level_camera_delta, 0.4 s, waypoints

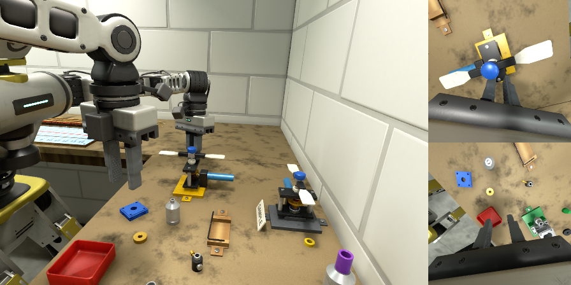R -140 190 356, 0 100 0, 89 0 -46, 32. L -52 272 660, -1 100 -10, -78 5 62, 15. Base. Camera 1210, 1 33 94, 100 -3 0

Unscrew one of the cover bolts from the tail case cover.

R501501500500498500500 L501504502499610490497 B500500500
